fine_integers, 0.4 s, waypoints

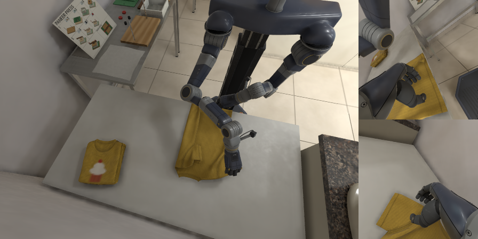R 601 4 82, -2 -1 -100, 89 45 -3, 44, tips 15 17 124, 21 76 125, 4 76 125, -13 77 122, -28 79 109. L 269 -80 78, 0 0 -100, -9 100 0, 40, tips 15 -19 124, 21 -74 125, 4 -74 125, -12 -75 121, -28 -77 109. Base. Camera 825 -191 943, -42 -13 -90, -25 97 -3
60143,426,8176,-16331,-26683,343,4375,1476,1736,12439,2072,7597,12516,384,7625,12491,-1257,7693,12176,-2775,7869,10915,26947,-8020,7759,-1412,31340,-46,3984,1465,-1938,12435,2080,-7406,12519,377,-7438,12517,-1230,-7469,12137,-2750,-7691,10923,0,0,0

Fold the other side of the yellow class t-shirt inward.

59794,4468,6153,-15638,-27074,446,4392,1484,1719,12440,2068,7603,12514,387,7631,12488,-1254,7699,12172,-2769,7888,10913,27007,-2605,5664,-1416,31349,-89,3978,1478,-1914,12437,2077,-7411,12517,380,-7467,12509,-1227,-7474,12134,-2765,-7695,10920,-15,-5,0
